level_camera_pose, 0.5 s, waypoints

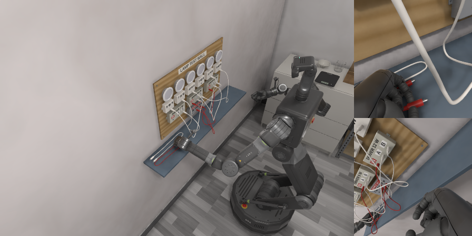R 530 1138 1410, -69 6 -72, -67 33 66, 9, tips 18 30 107, 18 64 108, 7 44 74, -10 40 66, -22 39 60. L -11 1274 1105, 31 90 29, 68 0 -73, 0, tips 19 -38 105, 19 -58 107, 6 -43 64, -10 -42 57, -22 -42 52. Base. Camera 2149, -3 68 73, 100 5 0
R632785603431506428433533566009t500500500i500500500m500500500r500500500l500500500 L497819526531590529568500427000t500500500i500500500m500500500r500500500l500500500 B500500500

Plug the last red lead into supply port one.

Ri499500500l500501500 L497812526531591529568500427000t501491495i502510495m500498498r500499498l500500499
